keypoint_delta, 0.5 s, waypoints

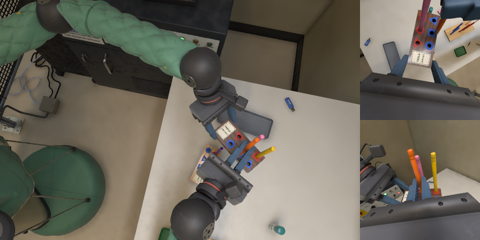R 158 644 97, 62 26 74, 76 0 -65, 9. L 118 722 168, 34 85 -41, -77 0 -64, 59. Camera 1865, 1 97 25, 100 -1 0

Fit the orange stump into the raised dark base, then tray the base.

R499516496512467498498468510 L500500500507499506492499494
